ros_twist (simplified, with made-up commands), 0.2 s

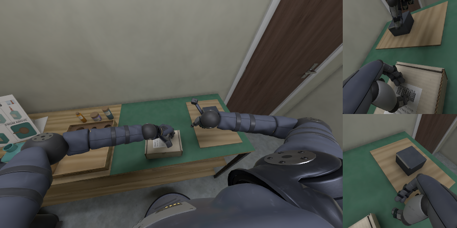R 438 -296 173, 31 36 -88, 36 -90 -24, 16, tips 14 29 124, 19 57 126, 4 62 126, -10 41 60, -22 41 54. L 441 -135 102, -3 -3 -100, -50 86 -1, 25, tips 15 -27 124, 23 -67 125, 6 -68 126, -10 -41 66, -22 -40 59. Base. Camera 122 -28 726, 61 -24 -76, -37 -93 0

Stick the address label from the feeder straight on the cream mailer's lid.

right_twist: {linear: {x: 0.000, y: 0.000, z: 0.000}, angular: {x: 0.00, y: 0.00, z: 0.00}}
right_gripper: {position: 0.016}
right_thumb: {thumb_x: 0.000, thumb_y: 0.000, thumb_z: 0.000}
right_index: {index_x: 0.000, index_y: 0.000, index_z: 0.000}
right_middle: {middle_x: 0.000, middle_y: 0.000, middle_z: 0.000}
right_ring: {ring_x: 0.000, ring_y: 0.000, ring_z: 0.000}
right_little: {little_x: 0.000, little_y: 0.000, little_z: 0.000}
left_twist: {linear: {x: 0.025, y: -0.011, z: -0.041}, angular: {x: 0.00, y: 0.00, z: 0.00}}
left_gripper: {position: 0.025}
left_thumb: {thumb_x: 0.000, thumb_y: 0.000, thumb_z: 0.000}
left_index: {index_x: 0.000, index_y: 0.000, index_z: 0.000}
left_middle: {middle_x: 0.000, middle_y: 0.000, middle_z: 0.000}
left_ring: {ring_x: 0.000, ring_y: 0.000, ring_z: 0.000}
left_little: {little_x: 0.000, little_y: 0.000, little_z: 0.000}
cmd_vel: {linear: {x: 0.000, y: 0.000}, angular: {z: 0.00}}
